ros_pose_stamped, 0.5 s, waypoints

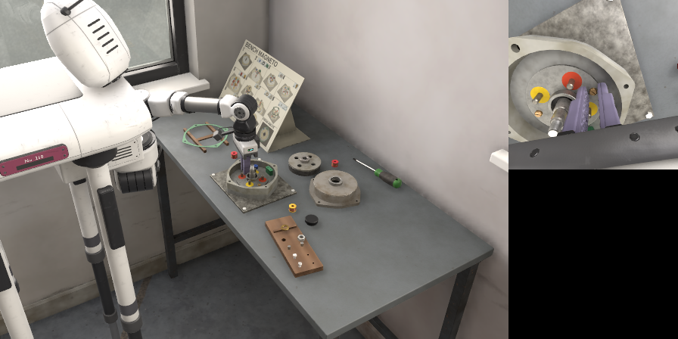R 620 62 41, 0 0 -100, 21 98 0, 14. Base. Camera -118 -1211 1065, 42 70 -57, 85 -52 0
pose: {position: {x: 0.6202, y: 0.0616, z: 0.0405}, orientation: {x: 0.108, y: 0.994, z: 0.002, w: 0.002}}
gripper: {position: 0.0136}
base: {forward: 0.0000, left: 0.0000, turn_left: 0.000}

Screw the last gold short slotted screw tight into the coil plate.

pose: {position: {x: 0.6202, y: 0.0614, z: 0.0402}, orientation: {x: -0.446, y: 0.895, z: 0.001, w: 0.001}}
